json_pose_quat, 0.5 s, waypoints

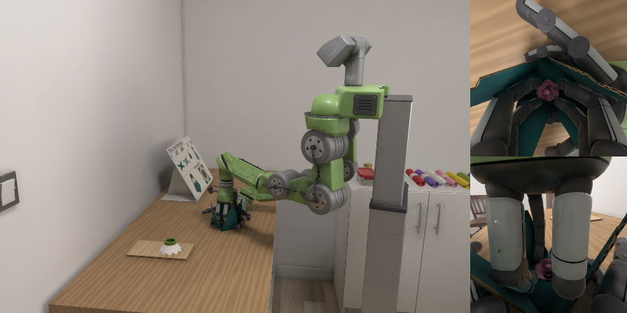R 507 38 34, -1 99 -13, 100 1 0, 126, tips 18 -100 127, 18 102 130, -18 58 146, -18 -52 146. L 506 18 28, 0 0 -100, -10 -100 0, 22, tips 19 20 146, 18 -18 146, -18 -18 146, -18 18 146. Base. Camera -142 1403 657, 39 -89 -22, -91 -40 0
{"right": {"position": [0.507, 0.038, 0.034], "rotation": [0.471, -0.528, -0.534, -0.462], "gripper": 0.126, "thumb": [0.018, -0.100, 0.127], "index": [0.018, 0.102, 0.130], "middle": [-0.018, 0.058, 0.146], "ring": [-0.018, -0.052, 0.146]}, "left": {"position": [0.506, 0.018, 0.028], "rotation": [0.001, 0.999, -0.050, -0.002], "gripper": 0.022, "thumb": [0.019, 0.020, 0.146], "index": [0.018, -0.018, 0.146], "middle": [-0.018, -0.018, 0.146], "ring": [-0.018, 0.018, 0.146]}, "base": [0.000, 0.000, 0.000]}

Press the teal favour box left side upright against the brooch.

{"right": {"rotation": [0.472, -0.528, -0.534, -0.462], "middle": [-0.018, 0.041, 0.148], "ring": [-0.018, -0.046, 0.147]}, "left": {"position": [0.507, 0.018, 0.063], "gripper": 0.039, "thumb": [0.018, 0.025, 0.147], "index": [0.018, -0.030, 0.147], "middle": [-0.018, -0.030, 0.147], "ring": [-0.018, 0.031, 0.147]}}
